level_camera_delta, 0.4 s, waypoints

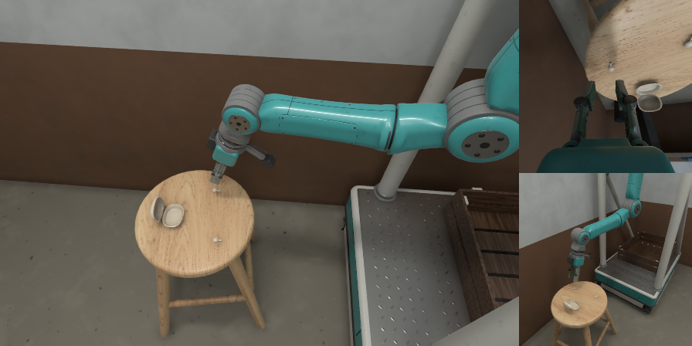R -96 694 525, -30 95 8, -26 0 -97, 34. Camera 1215, 0 80 60, 100 0 0

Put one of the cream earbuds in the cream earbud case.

R479555493500498501500
